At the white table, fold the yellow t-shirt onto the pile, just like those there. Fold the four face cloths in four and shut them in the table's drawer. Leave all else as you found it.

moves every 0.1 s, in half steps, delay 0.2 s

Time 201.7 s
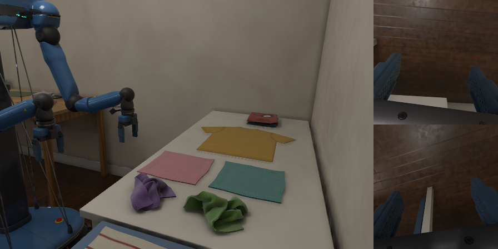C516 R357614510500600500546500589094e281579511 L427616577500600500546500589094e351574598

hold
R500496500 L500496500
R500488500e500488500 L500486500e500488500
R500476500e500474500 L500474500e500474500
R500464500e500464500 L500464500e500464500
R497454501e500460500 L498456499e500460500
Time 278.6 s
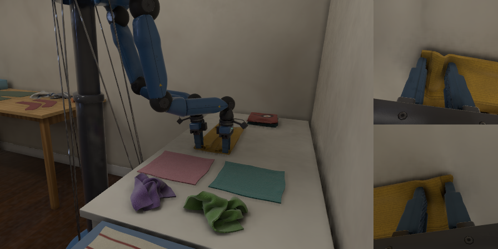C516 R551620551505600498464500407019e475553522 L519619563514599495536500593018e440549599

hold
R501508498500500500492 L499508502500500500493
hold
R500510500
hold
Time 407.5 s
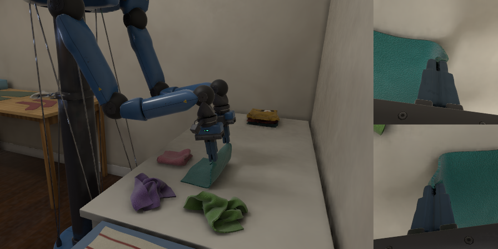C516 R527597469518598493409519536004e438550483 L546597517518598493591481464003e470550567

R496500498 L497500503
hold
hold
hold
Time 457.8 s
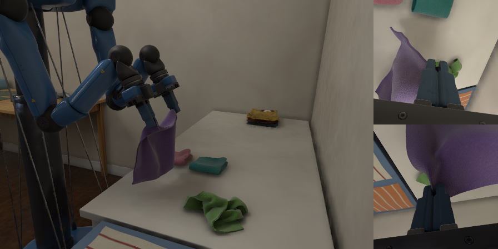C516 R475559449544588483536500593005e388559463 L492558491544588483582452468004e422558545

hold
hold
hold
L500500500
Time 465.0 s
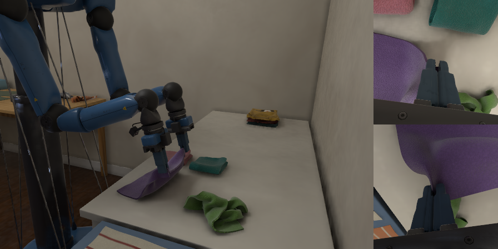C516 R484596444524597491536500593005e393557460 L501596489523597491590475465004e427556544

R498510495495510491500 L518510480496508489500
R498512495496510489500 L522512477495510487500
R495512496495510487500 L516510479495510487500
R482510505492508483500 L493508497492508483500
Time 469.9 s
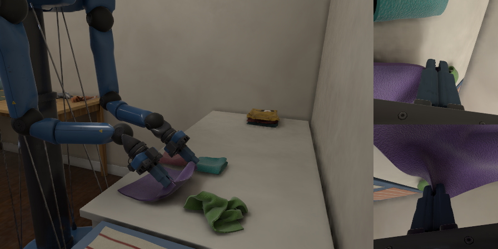C516 R489604440572559462547500588005e367562464 L512604481572558462552419473004e411561557

R498446504506490511500 L486438507506490511500
R498446504505488513500 L486440507506490511500
R498448504505490513500 L487440509505490513500
R497450505506494511500 L487444509507494514500
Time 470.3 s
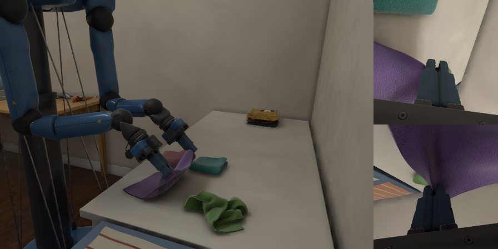C516 R489592441569566470539500592005e369562464 L509591482569566470560425474004e412561556

R497454507507498514500 L486446511507498514500
R497454507506500516500 L484448510506498516500
R497456505504500515500 L486448511506500516500
R497456505507500514500 L486448511507500514500
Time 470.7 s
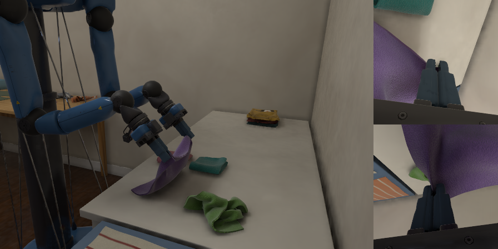C516 R488581442562574476536500593005e376561463 L505578485563574476569433473004e416560552

R497454505507500514500 L486448511507500514500
R497458505503500512500 L488454508505500513500
R496462505504500511500 L490458507504500511500
R493464506505500509500 L491460505503500508500
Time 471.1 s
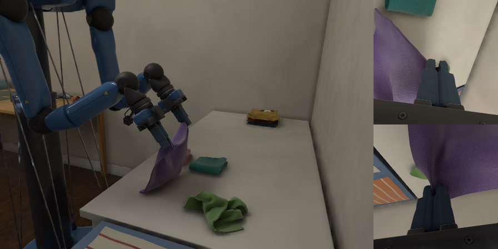C516 R487571443554581479536500593005e385560462 L502567487554581479576442471004e421558547

R494466504503500508500 L494464504503500508500
R497478503 L497478503
L499492502501500503500
hold
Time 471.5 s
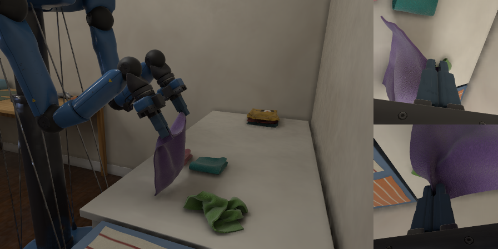C516 R486564444549585481536500593005e391558462 L501559488549585481579447469004e426556543

hold
hold
hold
hold
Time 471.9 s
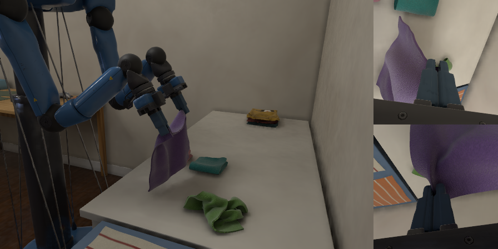C516 R486564444549585481536500593005e391558462 L501558488549585481580448469004e426556543

R500500500500498500500
L498500499
hold
R500498500
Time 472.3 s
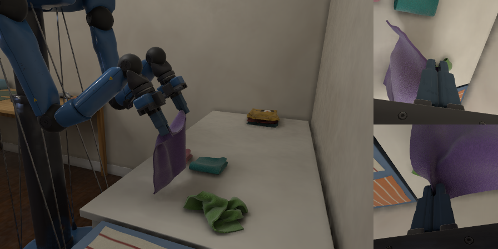C516 R486564444549585481536500593005e391558462 L501558488549585481580448469004e426556543

hold
hold
hold
hold
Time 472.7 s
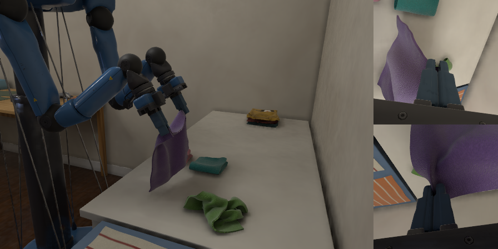C516 R486564444549585481535500593005e391558462 L500558488549585481579448469004e426556543

hold
hold
hold
hold
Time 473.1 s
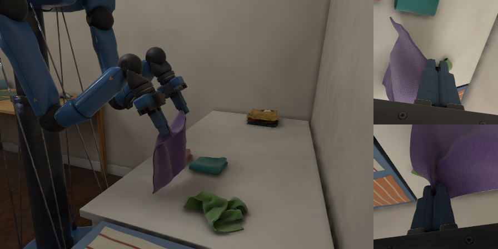C516 R486564444549585481535500593005e391558462 L501558488549585481579448469004e426556543

hold
hold
hold
hold
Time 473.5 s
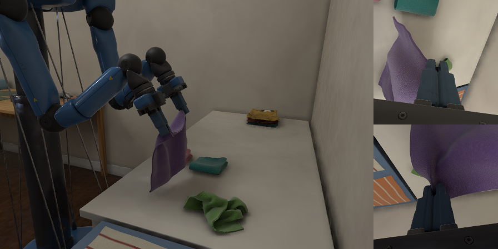C516 R486564444549585481535500593005e391558462 L501558488549585481579448469004e426556543

hold
hold
hold
hold
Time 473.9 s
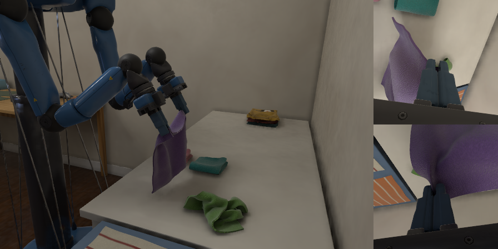C516 R486564444549585481535500593005e391558462 L501558488549585481579448469004e426556543

hold
hold
hold
hold
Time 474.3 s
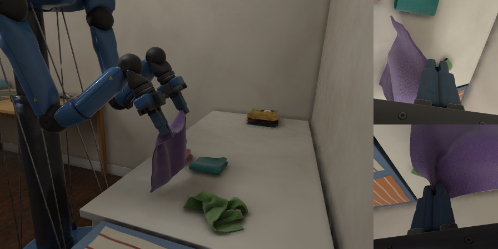C516 R486564444549585481535500593005e391558462 L501558488549585481579448469004e426556543

hold
hold
hold
hold
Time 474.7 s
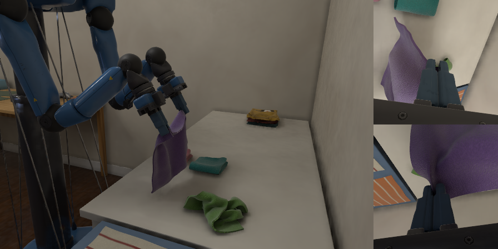C516 R486564444549585481535500593005e391558462 L501558488549585481579448469004e426556543

hold
hold
hold
R504504491501500503500 L497510497501500503500
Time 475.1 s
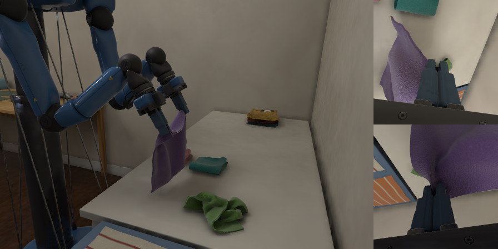C516 R486564444549585481535500593005e391558462 L501558488549585481579448469004e426556543

R510508483 L493522492
R514510480503500503500 L492526490503500503500
R511510481503500503500 L494524489502500505500
R511510481501500503500 L494522489502500505500
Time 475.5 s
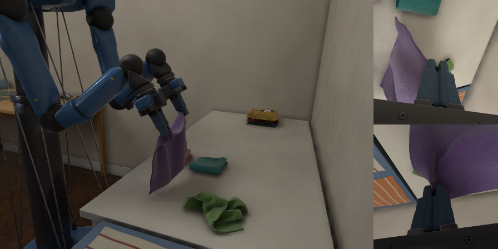C516 R488565442547586482536500593005e393557460 L500562487548586482580449469004e425557543

R508508484501500503500 L490524493502500505500
R486510498501500503500 L477520503
R464512512501500503500 L465514510501500503500
R451512519501498503500 L459512516
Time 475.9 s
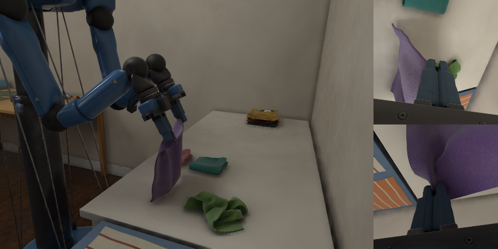C516 R489567438545588483536500593005e394557459 L498567485544588483582452468004e423557544

R449512520501498503500 L457512517501500503500
R446512521502500505500 L457514517502500505500
R443514524 L458516516
R441516523501500503500 L458518516502500505500
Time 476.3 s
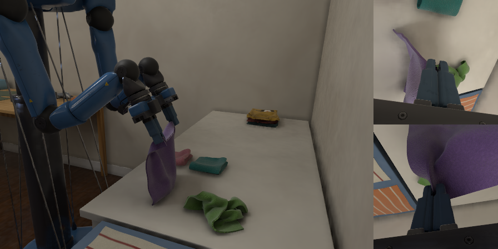C516 R479570442544589484535500594005e384560461 L489570489543589484583454468004e417560549

R441516523502500505500 L457516517
R446518521503500508500 L458520516502500505500
R454524518503500508500 L462526516503500508500
R458528516503500508500 L462530516504500511500
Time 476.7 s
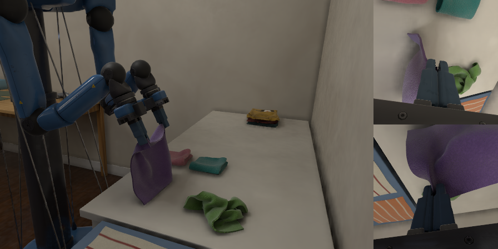C516 R466574447540590485536500593005e373562463 L479574492541590485584457468004e411561555

R460528515503500508500 L463530514504500511500
R465528513505500509500 L468530512504500511500
R470530513504500511500 L473532510504500511500
R473530512504500511500 L475534511504500511500
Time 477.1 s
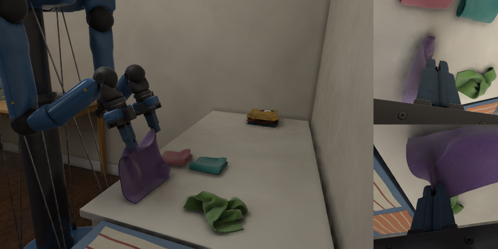C516 R456580451535593487536500593005e365562464 L471580495534593487587464466004e407562560

R473534510504498511500 L475536511504500511500
R473546510507498514500 L476548509505500513500
R478560510508500517500 L481560507508500517500
R492564503507500519500 L497560501507500519500
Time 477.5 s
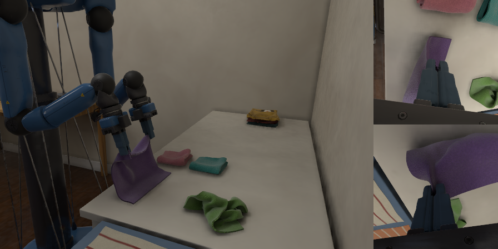C516 R450587453527596490535500594005e361562465 L465589497527596490590472466004e405562563

R508558497506500516500 L511552496505500518500
R511534496504500511500 L511530496504500511500
L505508498
hold
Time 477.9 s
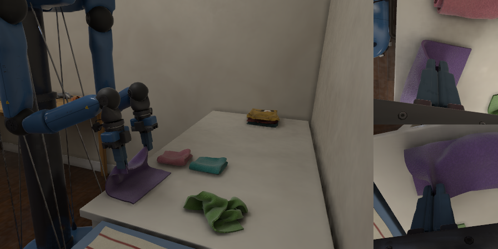C516 R449601454514599495536500593005e364562464 L465601498514599495592485465004e407562560

hold
R497500501
hold
hold
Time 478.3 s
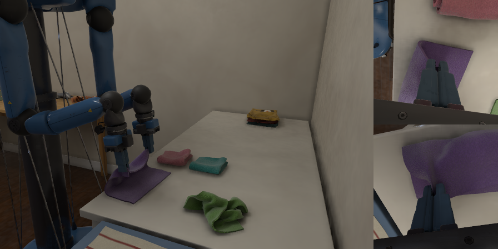C516 R449601454514599495536500593005e364562464 L465601498514599495592485465004e407562560

hold
R509510495501500503500 L516510494500500504500
R515520491502500505500 L530518487503500508500
R520524490503500508500 L538522484503500508500
